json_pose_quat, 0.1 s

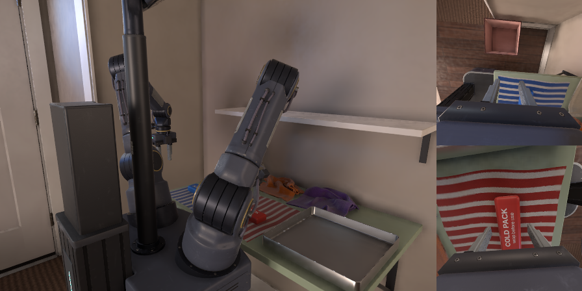R 384 22 51, 4 0 -100, -100 0 -4, 78. L 301 474 150, 0 0 -100, 100 0 0, 41. Base. Camera -321 -630 489, 64 74 -22, 76 -65 -1
{"right": {"position": [0.384, 0.022, 0.051], "rotation": [0.016, -0.707, 0.706, -0.015], "gripper": 0.078}, "left": {"position": [0.301, 0.474, 0.150], "rotation": [0.002, 0.707, 0.707, 0.001], "gripper": 0.041}, "base": [0.000, 0.000, 0.000]}

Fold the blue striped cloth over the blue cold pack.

{"right": {"position": [0.378, 0.022, 0.074], "rotation": [0.006, -0.708, 0.706, -0.005], "gripper": 0.074}, "left": {"position": [0.300, 0.474, 0.150]}}
